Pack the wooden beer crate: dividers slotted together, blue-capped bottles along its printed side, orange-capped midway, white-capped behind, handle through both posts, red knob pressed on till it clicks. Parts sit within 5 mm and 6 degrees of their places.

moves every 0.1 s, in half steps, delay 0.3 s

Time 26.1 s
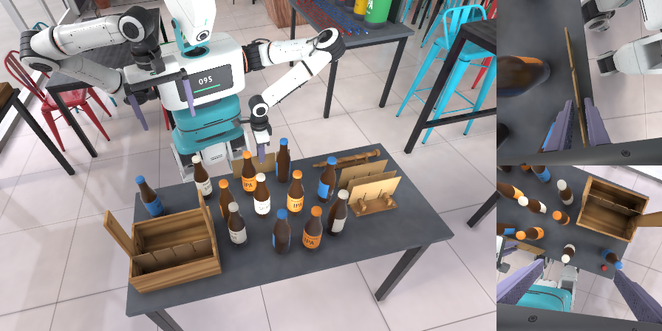C547 R433622416500600500408500460128e361571429 L498711459500600500480500598020e558603479

hold
hold
L500486500
L500458500
L502430499
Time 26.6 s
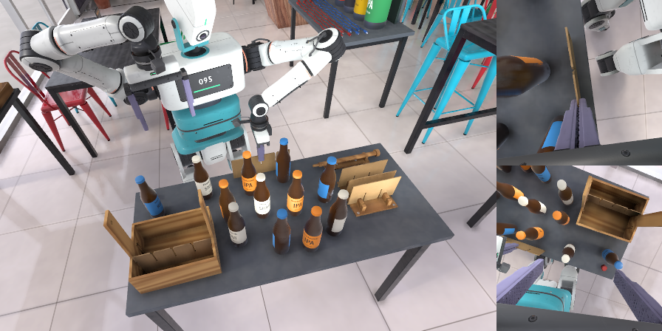C547 R433622416500600500408500460128e361571429 L498711459500600500480500598002e558603479

L504410500
L510400502
L514398502e508460565
L519398502e507464566
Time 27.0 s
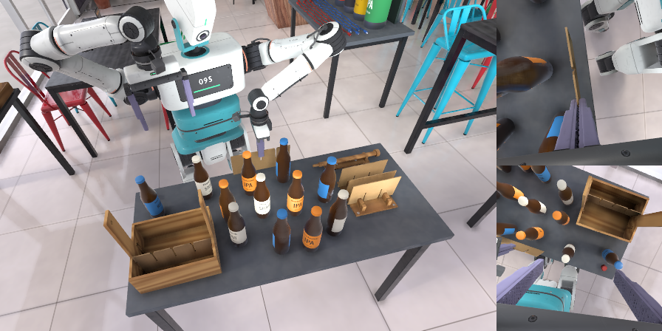C547 R433622416500600500408500460128e361571429 L498702459500600500480500598002e559598483

L521398503
L521398503
L521398503
L519406502e496482536
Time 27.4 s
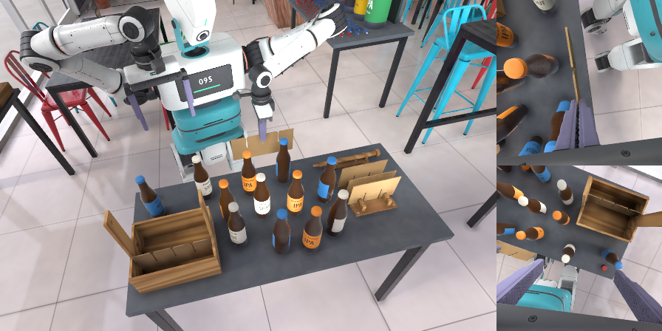C547 R433622416500600500408500460128e361571429 L501680459500600500480500598002e562590498

L516422501e493482526
L513438500e493486517
L509454500
L507472501
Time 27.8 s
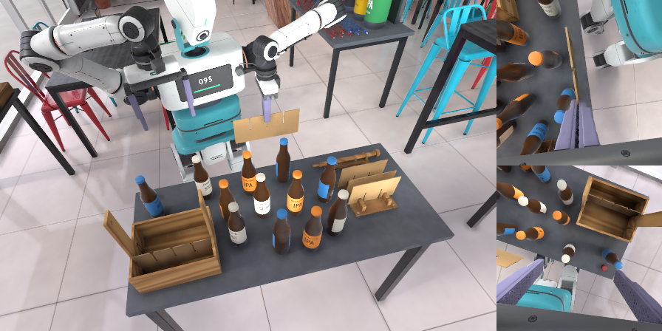C547 R433622416500600500408500460128e361571429 L505658460499600500480500598002e563587509

hold
hold
hold
hold
